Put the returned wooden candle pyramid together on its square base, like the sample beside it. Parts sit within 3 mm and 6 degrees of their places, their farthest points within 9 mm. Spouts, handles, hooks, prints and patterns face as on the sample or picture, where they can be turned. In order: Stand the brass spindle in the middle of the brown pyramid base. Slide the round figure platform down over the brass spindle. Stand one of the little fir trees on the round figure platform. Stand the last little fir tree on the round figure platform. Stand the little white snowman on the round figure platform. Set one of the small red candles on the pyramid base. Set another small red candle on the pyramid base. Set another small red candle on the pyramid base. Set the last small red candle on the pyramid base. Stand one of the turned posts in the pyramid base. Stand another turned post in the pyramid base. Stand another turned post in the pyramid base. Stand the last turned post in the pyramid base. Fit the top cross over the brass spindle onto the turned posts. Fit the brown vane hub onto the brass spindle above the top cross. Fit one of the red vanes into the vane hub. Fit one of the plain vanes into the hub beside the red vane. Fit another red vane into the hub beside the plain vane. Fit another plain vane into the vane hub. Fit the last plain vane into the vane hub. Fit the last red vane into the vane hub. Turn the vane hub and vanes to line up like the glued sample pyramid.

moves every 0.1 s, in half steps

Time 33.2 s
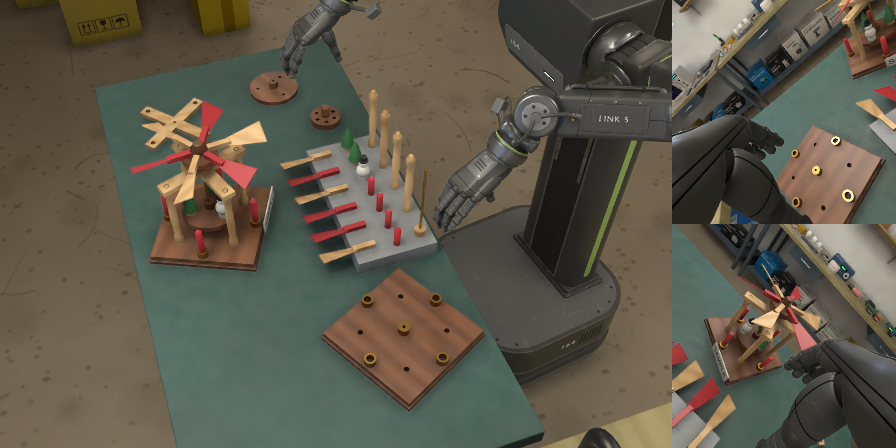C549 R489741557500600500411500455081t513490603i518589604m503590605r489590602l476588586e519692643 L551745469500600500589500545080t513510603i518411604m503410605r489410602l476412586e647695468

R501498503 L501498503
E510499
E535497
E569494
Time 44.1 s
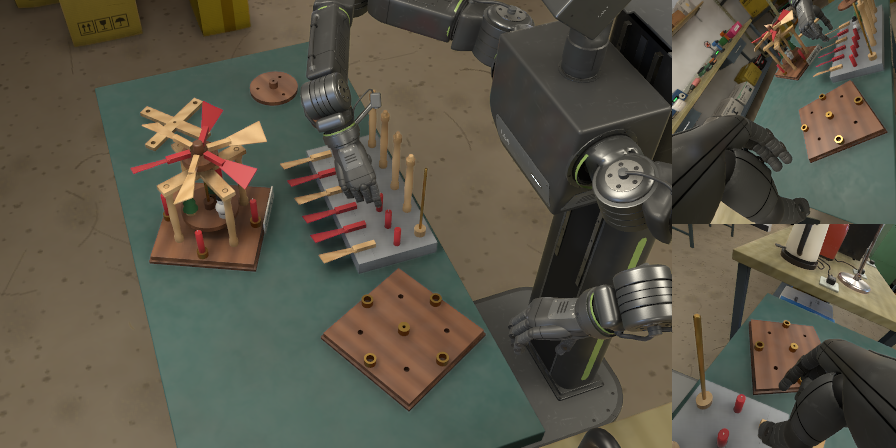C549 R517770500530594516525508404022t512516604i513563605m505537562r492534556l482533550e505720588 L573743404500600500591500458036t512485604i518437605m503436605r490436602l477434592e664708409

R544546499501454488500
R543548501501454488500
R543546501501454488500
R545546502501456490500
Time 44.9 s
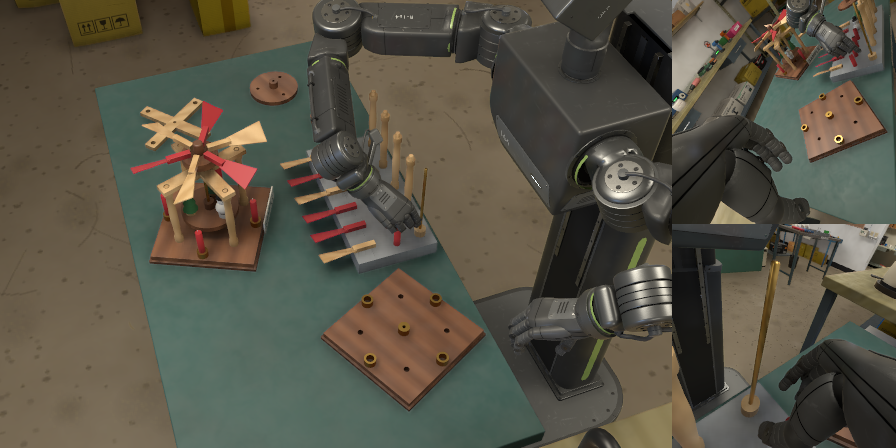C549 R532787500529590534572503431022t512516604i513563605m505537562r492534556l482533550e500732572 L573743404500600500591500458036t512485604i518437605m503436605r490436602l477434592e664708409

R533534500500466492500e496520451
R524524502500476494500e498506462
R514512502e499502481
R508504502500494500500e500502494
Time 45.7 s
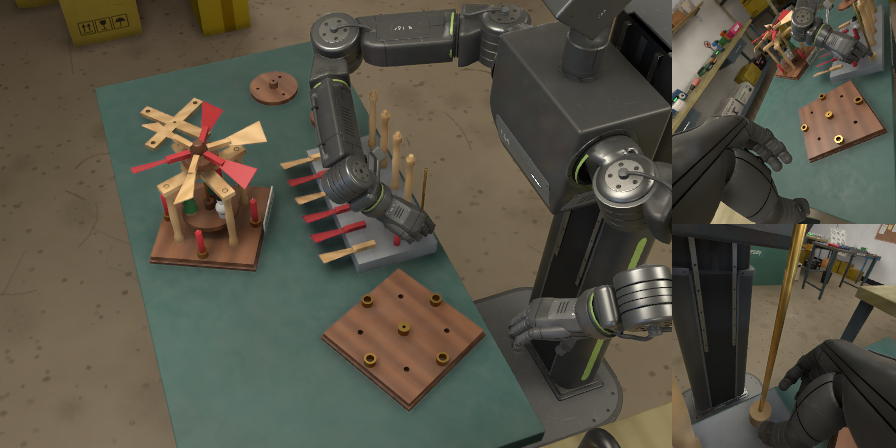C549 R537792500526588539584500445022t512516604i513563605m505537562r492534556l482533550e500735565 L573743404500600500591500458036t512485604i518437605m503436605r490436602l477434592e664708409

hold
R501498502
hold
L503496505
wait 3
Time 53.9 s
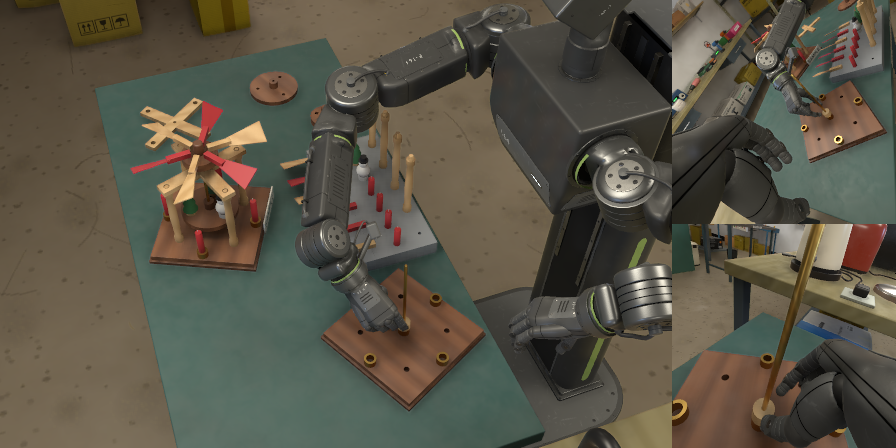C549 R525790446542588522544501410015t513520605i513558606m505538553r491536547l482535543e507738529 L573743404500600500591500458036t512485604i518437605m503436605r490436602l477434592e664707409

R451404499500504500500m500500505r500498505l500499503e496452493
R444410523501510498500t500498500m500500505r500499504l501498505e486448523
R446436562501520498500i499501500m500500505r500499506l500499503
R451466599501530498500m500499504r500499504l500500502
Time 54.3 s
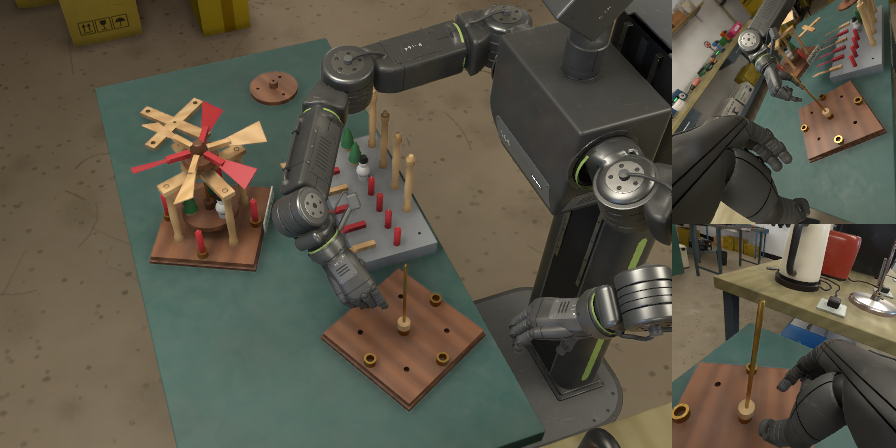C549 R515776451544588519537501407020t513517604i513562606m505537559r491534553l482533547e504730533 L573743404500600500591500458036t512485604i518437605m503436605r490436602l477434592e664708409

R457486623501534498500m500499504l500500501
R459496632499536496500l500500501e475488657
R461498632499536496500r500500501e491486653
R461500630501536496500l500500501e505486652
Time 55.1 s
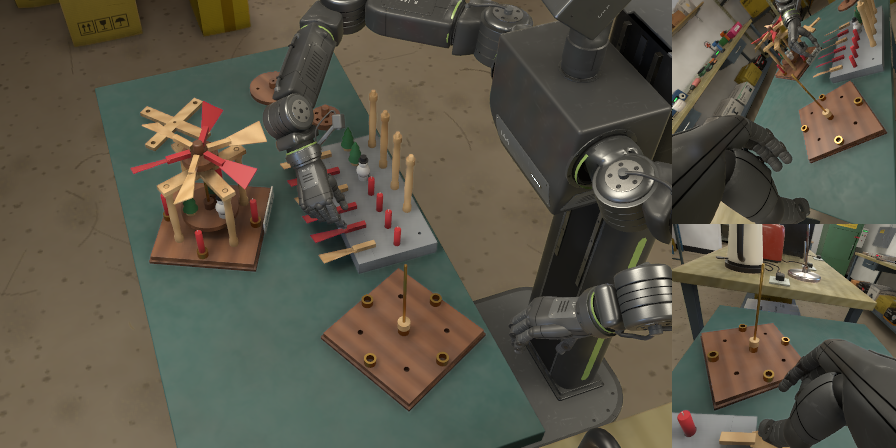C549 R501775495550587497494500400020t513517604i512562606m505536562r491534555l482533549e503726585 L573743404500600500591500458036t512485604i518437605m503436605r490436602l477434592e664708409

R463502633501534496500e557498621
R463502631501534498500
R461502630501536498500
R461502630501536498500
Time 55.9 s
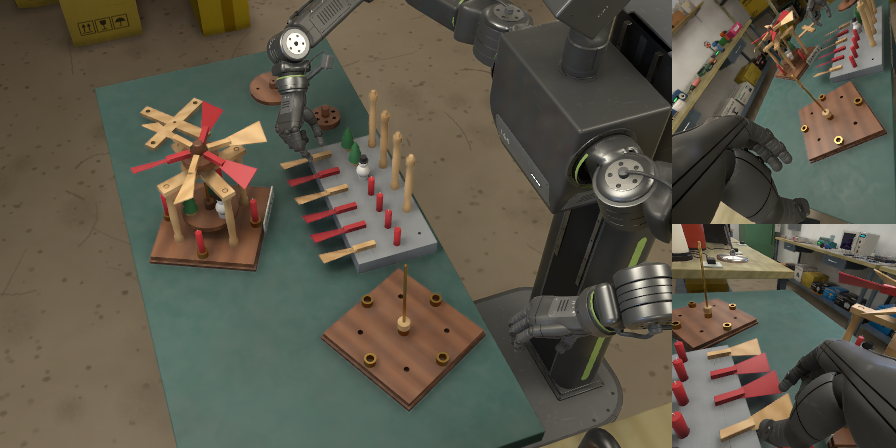C549 R487777539546585475453500412020t513517604i512562606m505536562r491534555l482533550e528728620 L573743404500600500591500458036t512485604i518437605m503436605r490436602l477434592e664708409

R464524627498534499500
R464526627498534499500
R464528627498536499500
R465528625501536498500
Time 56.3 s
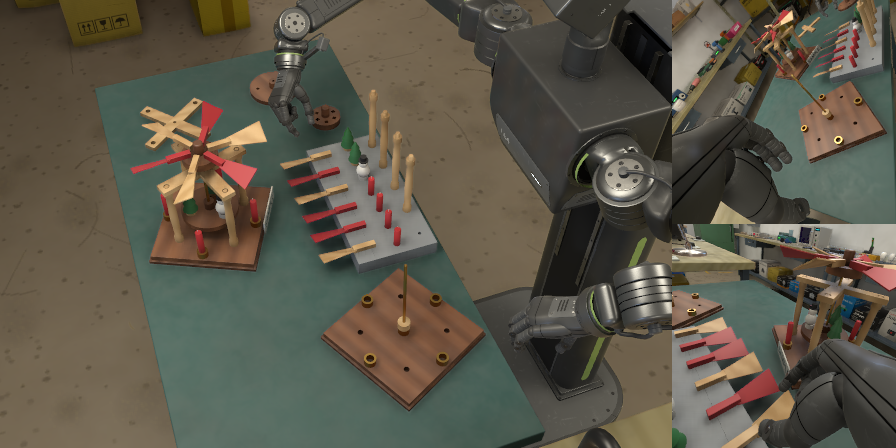C549 R480781561541584464435499424020t513517604i512562606m505536562r491534555l482533550e539730628 L573743404500600500591500458036t512485604i518437605m503436605r490436602l477434592e664707409

R465528625501536498500
R465528625501536498500
R465528625498536499500
R465528623498536499500
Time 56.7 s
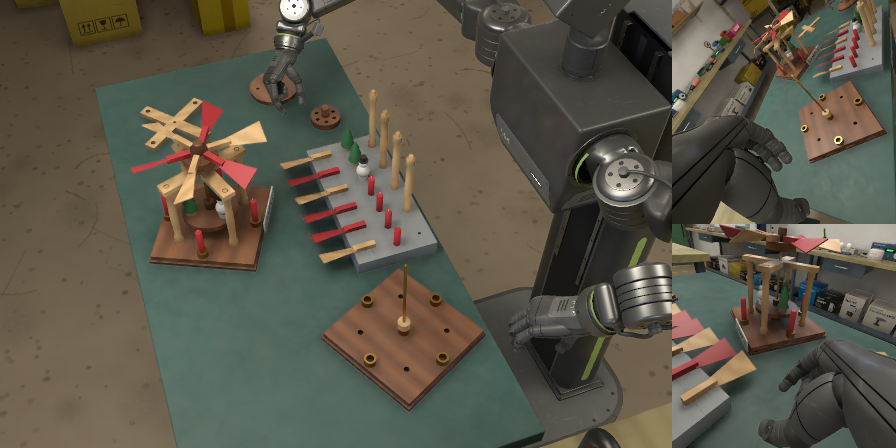C549 R474786582533583455420499440020t513517604i512562606m505536562r491534555l482533550e545730631 L573743405500600500591500458036t512485604i518437605m503436605r490436602l477434592e664707409

R465530623500536500500
R465528623500536500500
R465528623500536500500
R466528619500534500500
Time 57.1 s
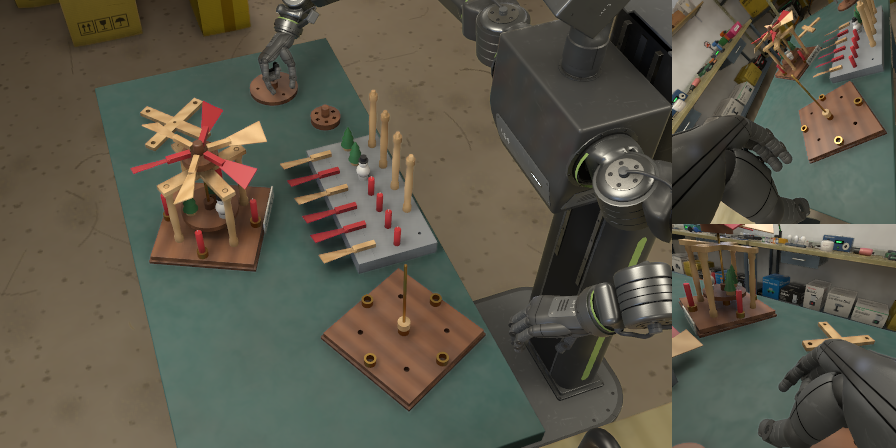C549 R467791604523582448409499459020t513517604i512562606m505536562r491534555l482533550e546730631 L573743405500600500591500458036t512485604i518437605m503436605r490436602l477434592e664707409

R472524598500528500500
R479518573500522500500
R484512554500516500500
R485510548500514500500
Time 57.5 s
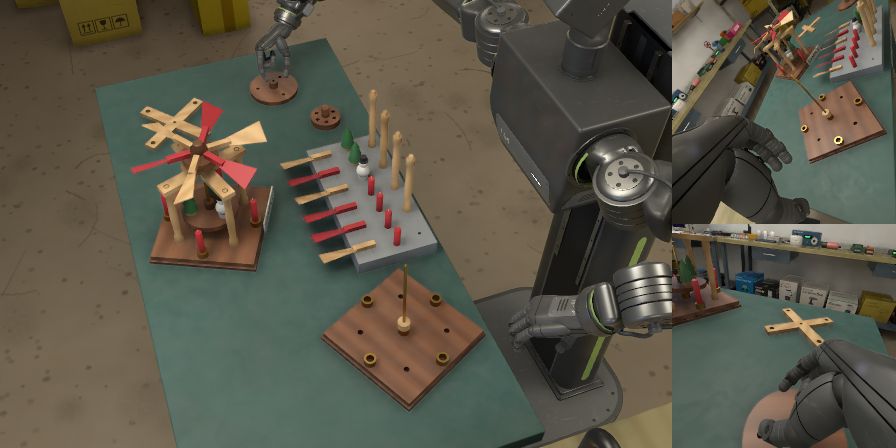C549 R463795616517582445405499470020t513517604i512562606m505536562r491534555l482533550e543732629 L573743405500600500591500458036t512485604i518437605m503436605r490436602l477434592e664707409

R485508548500514500500
R485510548500514500500
R488510544500514500500
R494508530
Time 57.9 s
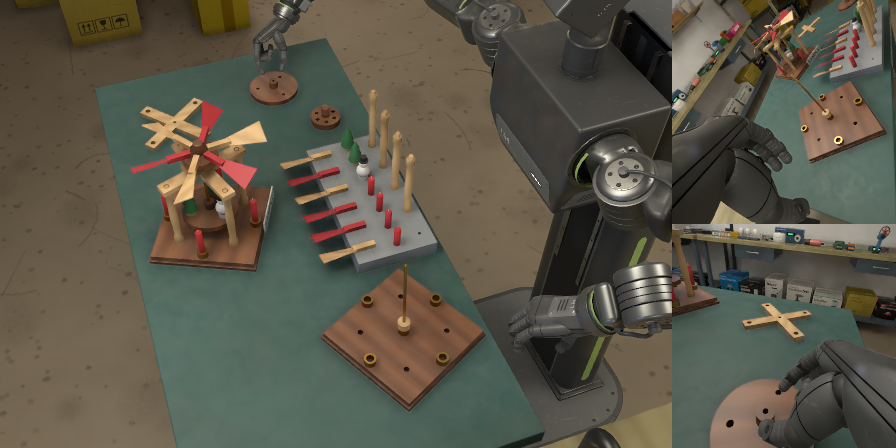C549 R460797625512582444402500479020t513517604i512562606m505536562r491534555l482533550e539734627 L573743405500600500591500458036t512485604i518437605m503436605r490436602l477434592e664707409

hold
R501500502500502500500
hold
hold
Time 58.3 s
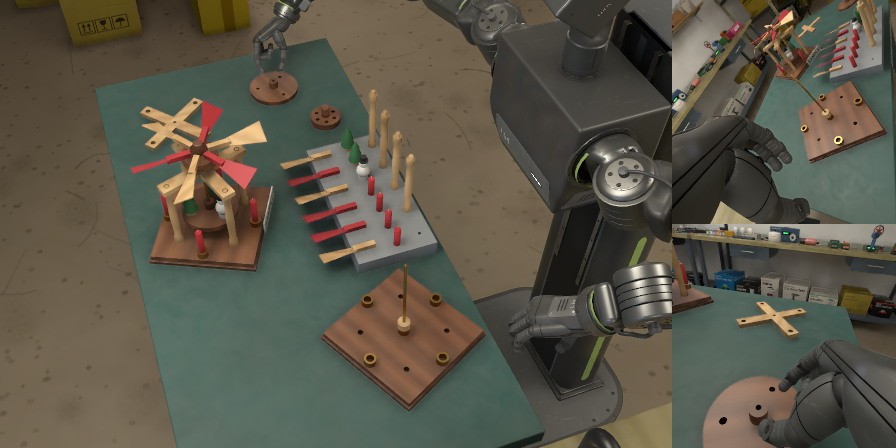C549 R460797626511582444402500480020t513517604i512562606m505536562r491534555l482533550e539736627 L573743405500600500591500458036t512485604i518437605m503436605r490436602l477434592e664707409

hold
hold
hold
R503498497
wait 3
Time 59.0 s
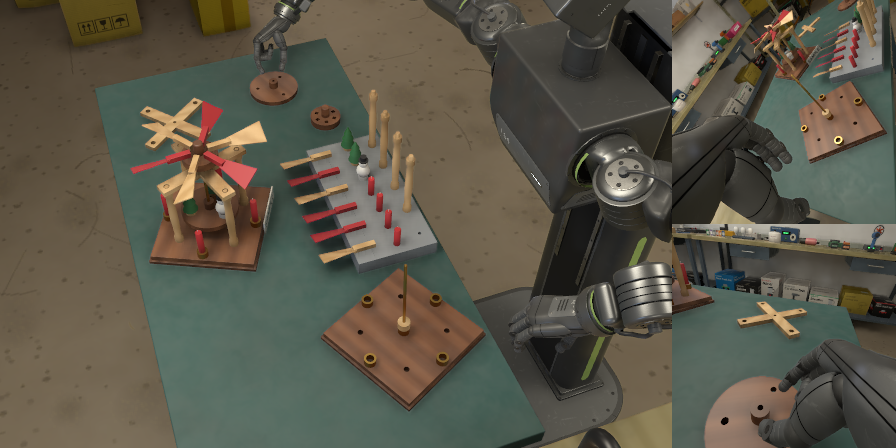C549 R460797626511582444402500480020t513517604i512562606m505536562r491534555l482533550e539735627 L573743405500600500591500458036t512485604i518437605m503436605r490436602l477434592e664707409

R503510490
R503524480t499503500i500495500
R505532474t499505500i500493500
R506532477t500505500i500493500
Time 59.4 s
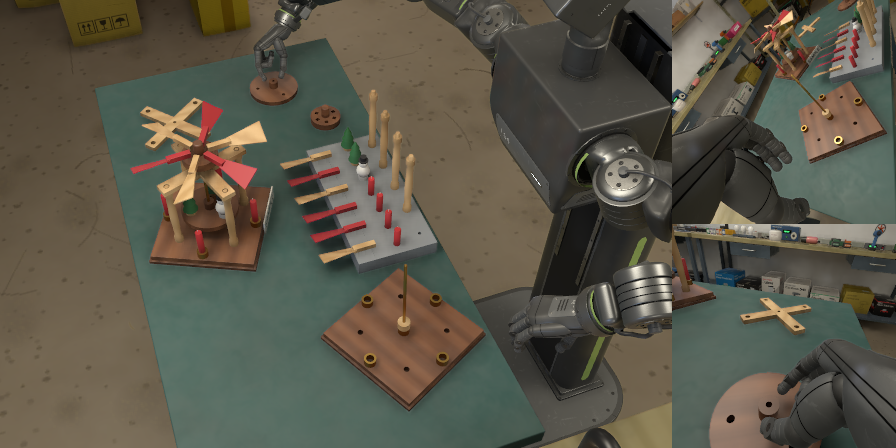C549 R461801623511582444402500480014t512520605i513557606m505536562r491534555l482533550e540736627 L573743405500600500591500458036t512485604i518437605m503436605r490436602l477434592e664707409

R504520485t500505500i500493500
Rt500504500i500493500
Rt500504500i501493500
Rt500501500i500496499
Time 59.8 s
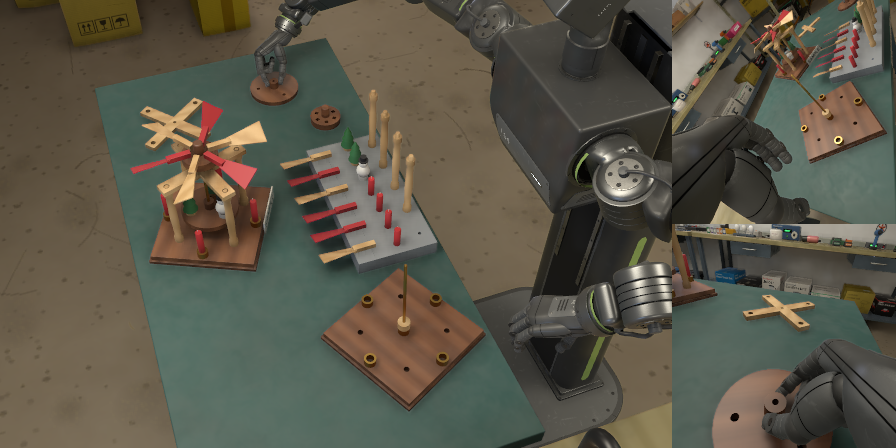C549 R461803621511582444402500480008t512523605i513552607m505536562r491534555l482533550e540737627 L573743405500600500591500458036t512485604i518437605m503436605r490436602l477434592e664707409

Rt500506498i501493497m500500499r500500499l501500499
Rt501511497i502489496m500500497r500500497l501500498
Rt501513496i502488496
R502496499i502488496m500500497l501500498
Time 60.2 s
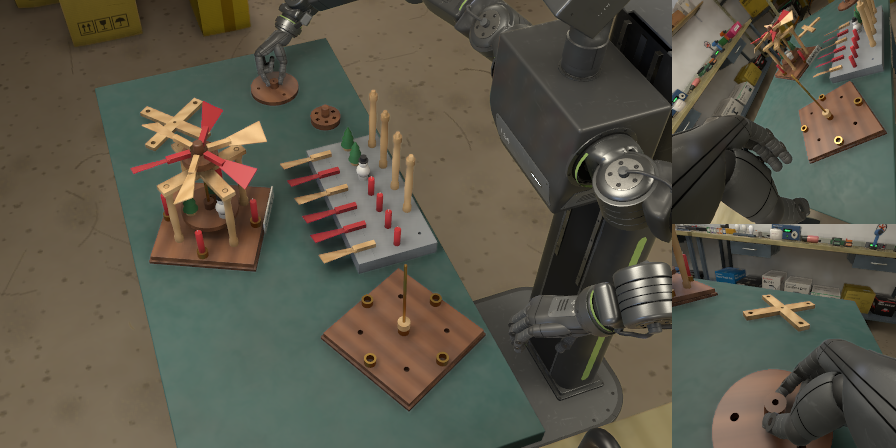C549 R461803621511582444402500480007t513524604i513551606m505537560r491534553l482533548e540737627 L573743405500600500591500458036t512485604i518437605m503436605r490436602l477434592e664707409

R503480497m500500497r500500498l501500498
R507460489r500500498
R517450461500496500500m500500497r500500498l500500498
R529450431500492500500
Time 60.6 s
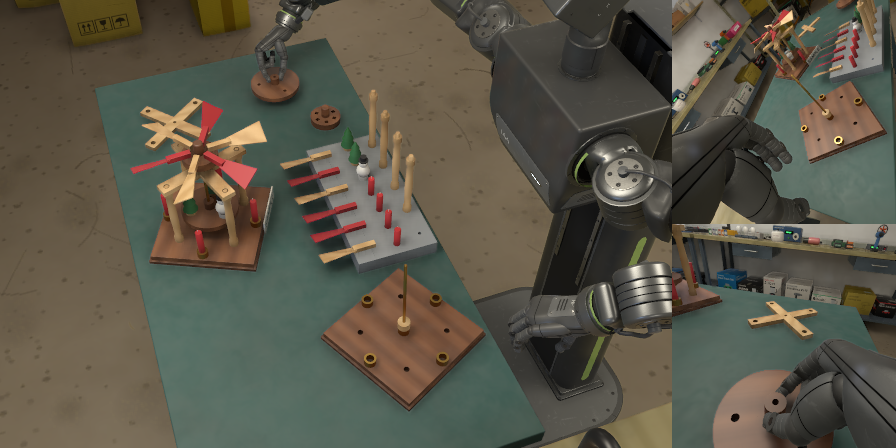C549 R462798619512582444402500480007t512524604i513551606m505537557r492533551l483533546e543734629 L573743405500600500591500458036t512485604i518437605m503436605r490436602l477434592e664707409

R538454403500488500500m500500498r500500498l500500498
R544458388500488500500m500500498r500500498
R546458382500486500500
R546458380498486499500
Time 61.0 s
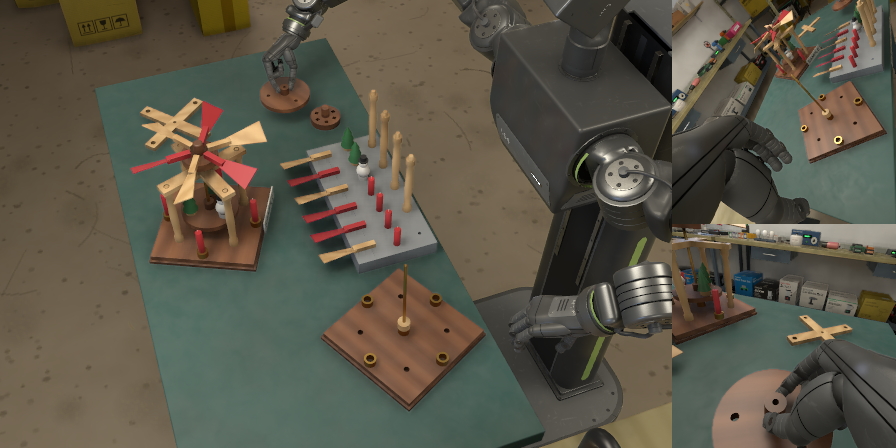C549 R468791601516582446404500473007t512524604i513551606m506537554r492533549l482533544e550725633 L573743405500600500591500458036t512485604i518437605m503436605r490436602l477434592e664707409

R546458380498486499500t502512497m500501498r500501499l500501499
R546458380498486499500
R546460380498486499500
R546460380498486499500
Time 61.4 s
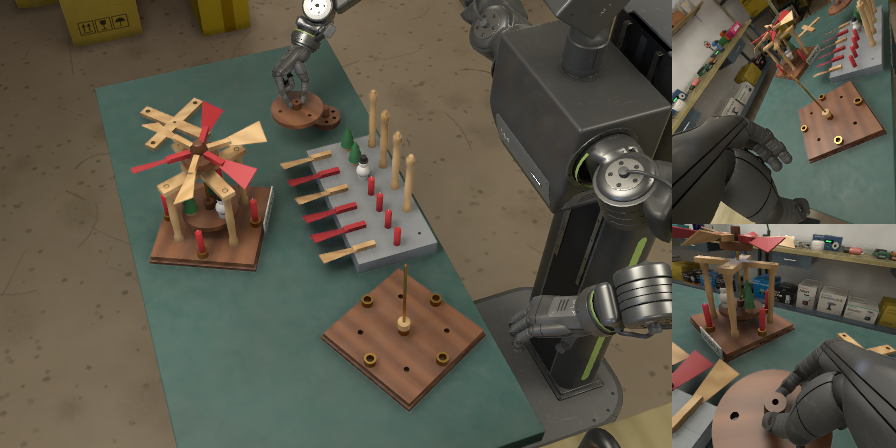C549 R477783578521582447407500464008t513524604i513551606m506538553r492534548l482534544e554720633 L573743405500600500591500458036t512485604i518437605m503436605r490436602l477434592e664707409

R546460380498486499500
R546460380498486499500r500501499l500501499e489486495 L502500501
R544460379498486499500
R546460380498486499500
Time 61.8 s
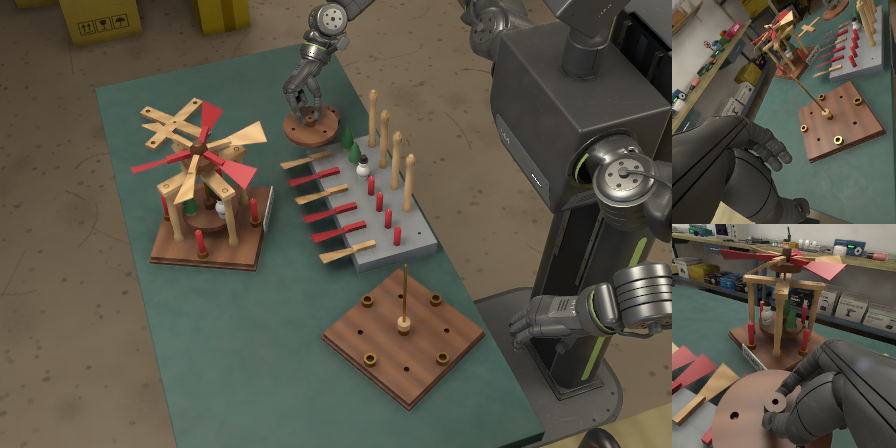C549 R485777557525582449410500457008t513524604i513551606m506538553r492535547l482535543e552717632 L573743405500600500591500458036t512485604i518437605m503436605r490436602l477434592e664708409

R544460379498488499500
R546460380498488499500r499501499
R546460380498486499500
R546458382498486501500
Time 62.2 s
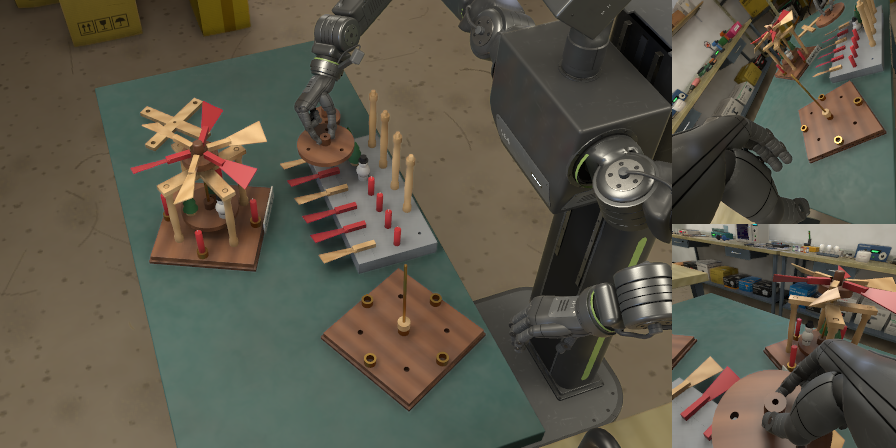C549 R493770536530582451414501449008t513524604i513551606m506538553r491536547l482535543e546725631 L573743405500600500591500458036t512485604i518437605m503436605r490436602l477434592e664708409

R543458383499488502500
R543458383499488502500
R544460381500488500500
R544460379498488499500
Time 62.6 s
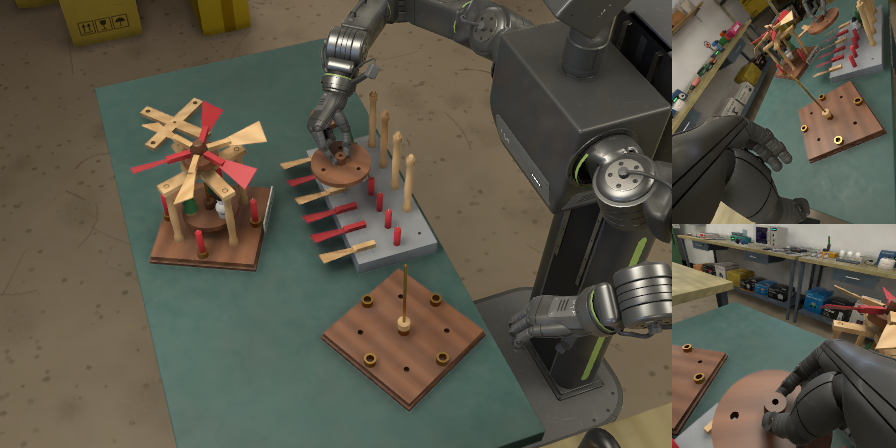C549 R501763516533582453418500443008t513524604i513551606m506538553r491536547l482535543e532746621 L573743405500600500591500458036t512485604i518437605m503436605r490436602l477434592e664708409

R546460380498488499500
R546460382498488499500e410540379
R548458382498486499500e413504382
R548458382498486501500e418468387
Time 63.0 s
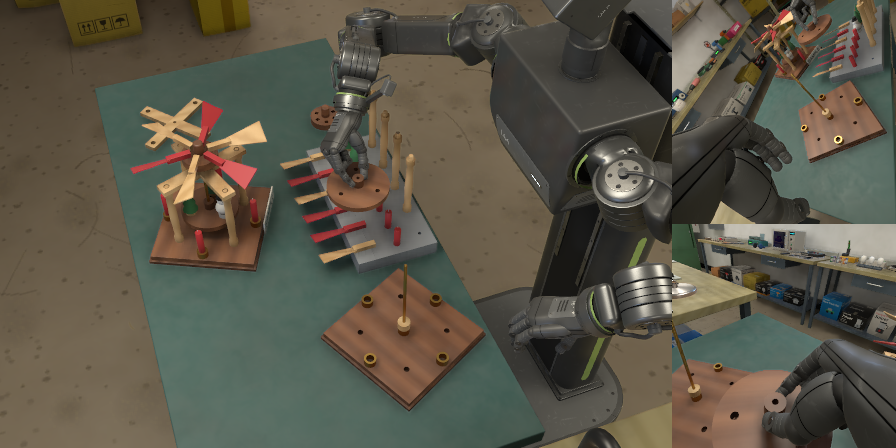C549 R508757498536582455422500438008t513524604i513551606m506538553r491536547l482535543e516755600 L573743404500600500591500458036t512485604i518437605m503436605r490436602l477434592e664708409

R548458382499486502500e424446389
R547460384500486500500e435438388
R545460384500488500500e446440382
R545462384498488499500e460448378
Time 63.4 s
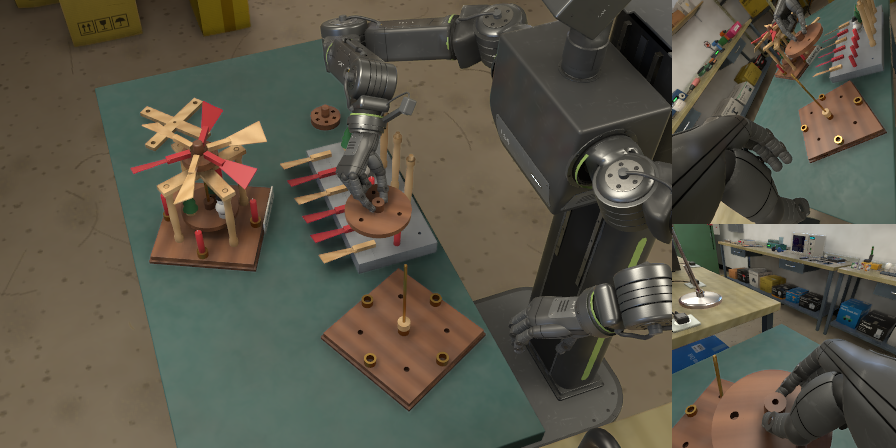C549 R516750477539582459427500431008t513524604i513551606m506538553r491536547l482535543e504746580 L573743404500600500591500458036t512485604i518437605m503436605r490436602l477434592e664708409

R545460384498488499500e470444380
R545462386498488499500e482448381
R542470395498488499500e492460390
R536486410498490499500e500476407
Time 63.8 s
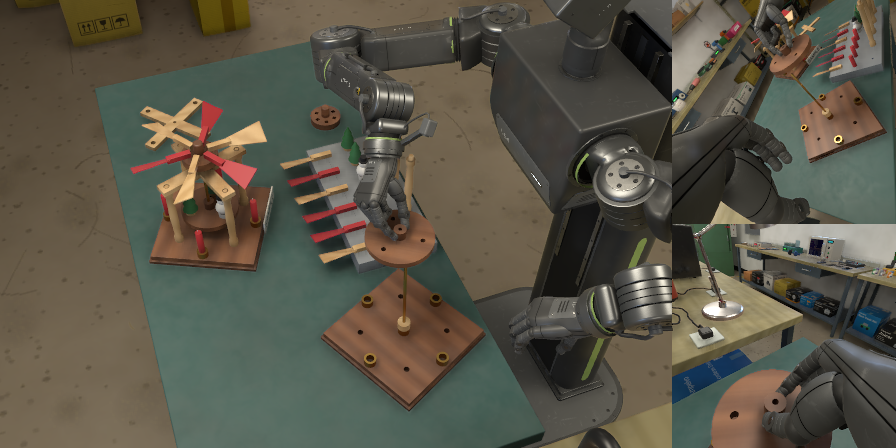C549 R524744454543582462433500425008t513524604i513551606m506538553r491536547l482535543e500736558 L573743404500600500591500458036t512485604i518437605m503436605r490436602l477434592e664707409

R524508440498492499500e503500441
R513524468
R503524490
hold
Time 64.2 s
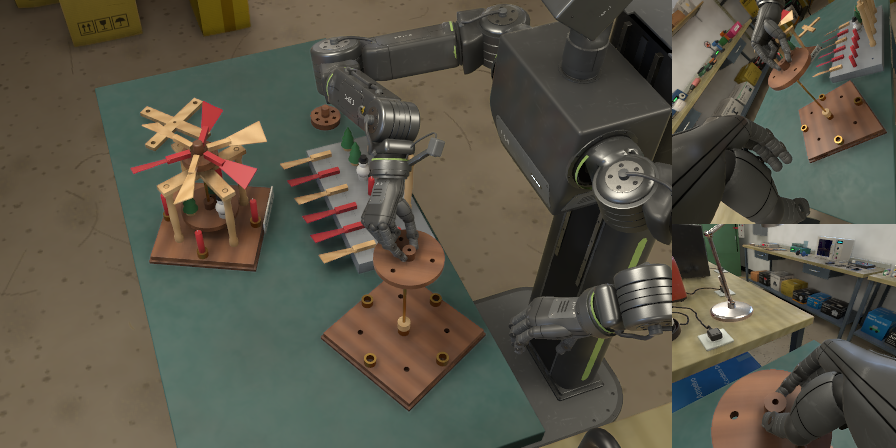C549 R527747448544582463435500424008t513524604i513551606m506538553r491536547l482535543e500737550 L573743404500600500591500458036t512485604i518437605m503436605r490436602l477434592e664708409

hold
hold
hold
hold
R501498504
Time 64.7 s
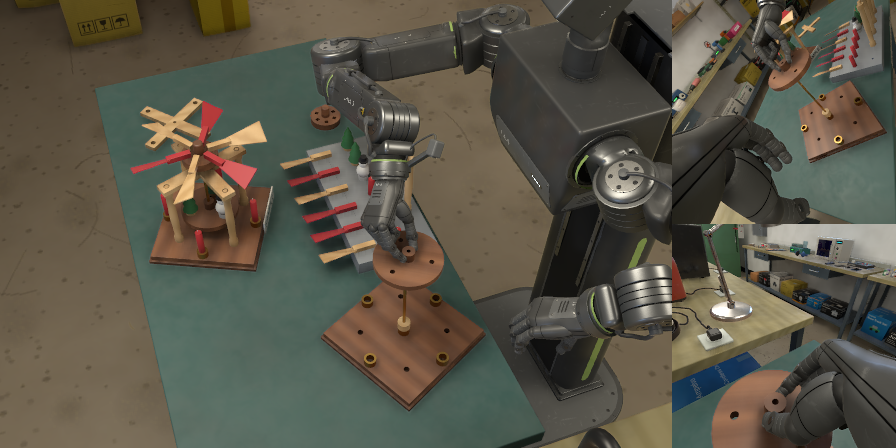C549 R527748448544582463435500424008t513524604i513551606m506538553r491536547l482535543e500737551 L573743404500600500591500458036t512485604i518437605m503436605r490436602l477434592e664708409

R500498506
R500498506
hold
hold
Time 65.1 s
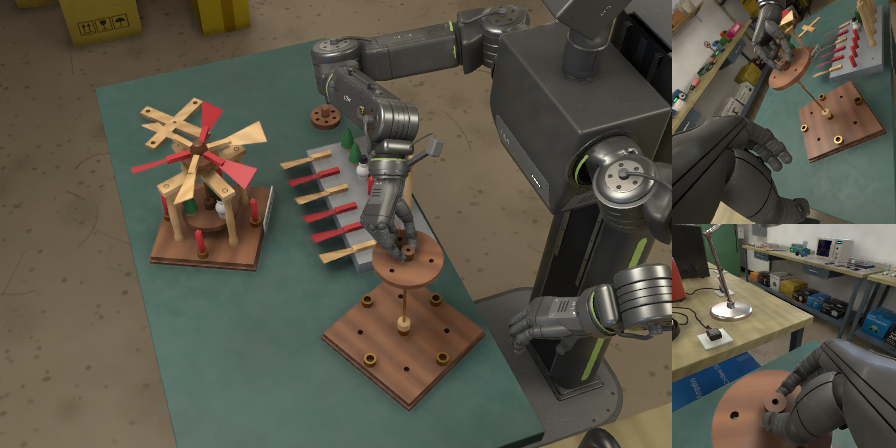C549 R526747448544582463435500424008t513524604i513551606m506538553r491536547l482535543e500738551 L573743404500600500591500458036t512485604i518437605m503436605r490436602l477434592e664708409

hold
R499502502498498501500
R499506502498496501500
R499508502497494503500
R499506502498494501500
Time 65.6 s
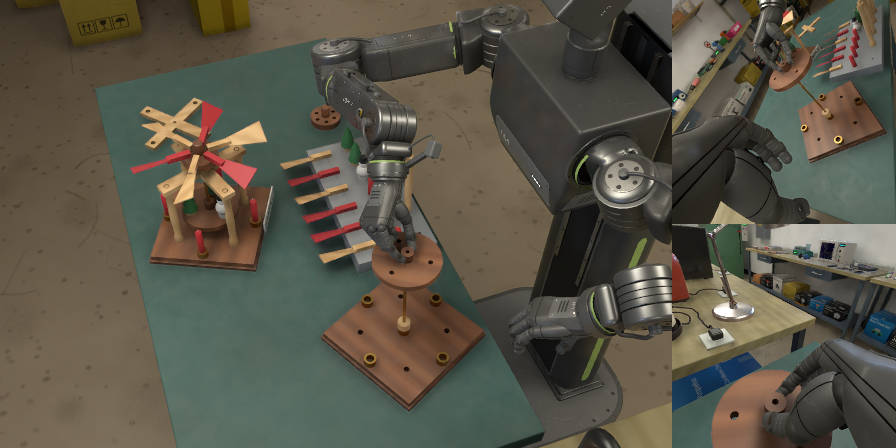C549 R526749448544582463437498422008t513524604i513551606m506538553r491536547l482535543e500739552 L573743404500600500591500458036t512485604i518437605m503436605r490436602l477434592e664708409

R499504502499494502500
hold
hold
hold
R501502502t500512496
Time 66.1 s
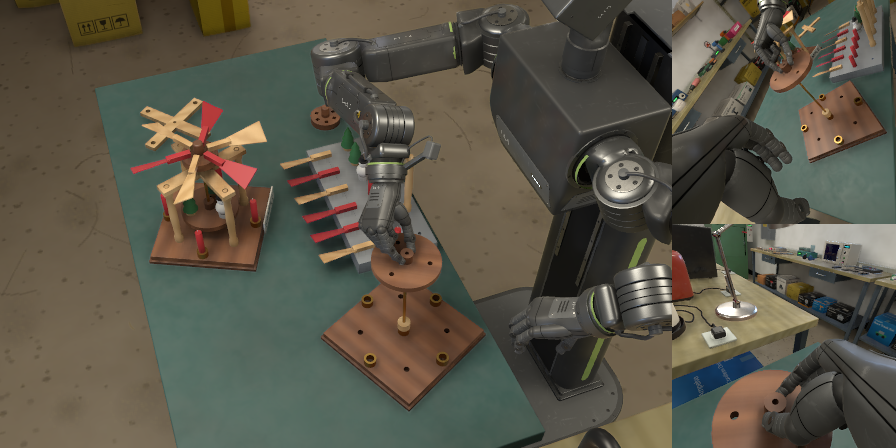C549 R526749448544582464439498421008t513524604i513551606m506538553r491536547l482535543e500739552 L573743404500600500591500458036t512485604i518437605m503436605r490436602l477434592e664708409

R499504502
R499508502498500499500
R499508502
hold
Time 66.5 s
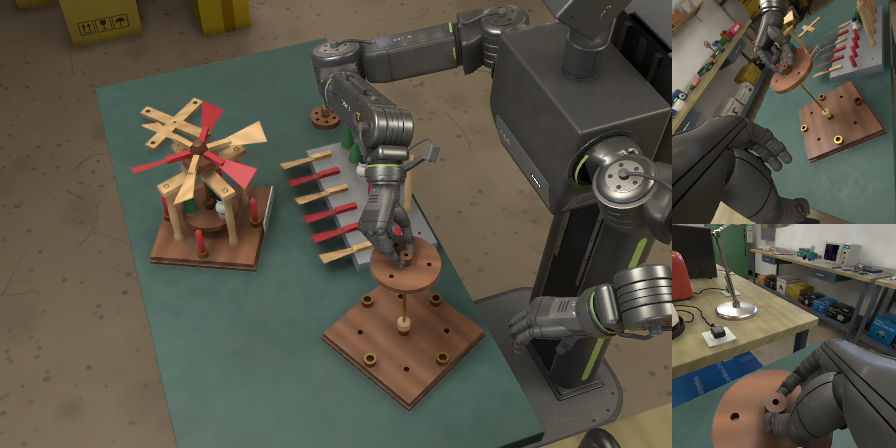C549 R526750448544582463439498421008t512524604i513551606m506538553r491536547l482535543e501740552 L573743404500600500591500458036t512485604i518437605m503436605r490436602l477434592e664708409

hold
hold
R503520505500502500500
R505542505
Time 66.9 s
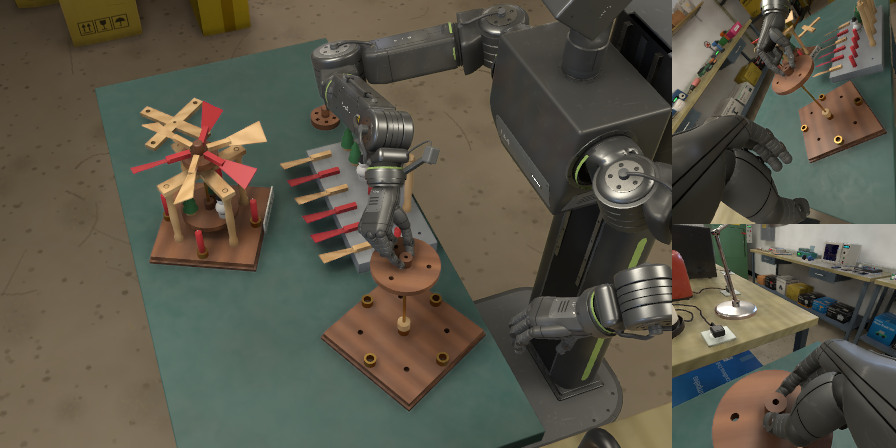C549 R526753448544582463438498421008t512524604i513551606m506538553r491536547l482535543e501741552 L573743404500600500591500458036t512485604i518437605m503436605r490436602l477434592e664708409

R505562505
R505572503500502500500
R505576503
R505578503
